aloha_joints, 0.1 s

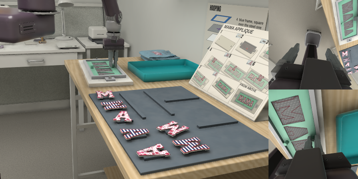R joints 10 58 26 66 0 31 -44, 518 -267 46, 0 0 -100, 55 -84 0, 13. L joints -27 12 3 120 0 45 27, 348 41 328, 0 0 -100, 0 -100 0, 94. Torso joints 834. Base. Camera -786 -782 386, 91 28 -32, 31 -95 3
[-0.476, 0.202, 0.049, 2.099, -0.001, 0.791, 0.477, 1.00, 0.171, 1.007, 0.450, 1.150, 0.007, 0.535, -0.759, 0.13, 0.834, 0.000, 0.000, 0.000]

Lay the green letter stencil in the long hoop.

[-0.475, 0.202, 0.049, 2.099, -0.001, 0.792, 0.476, 1.00, 0.170, 1.007, 0.450, 1.150, 0.007, 0.536, -0.759, 0.27, 0.834, 0.000, 0.000, 0.000]
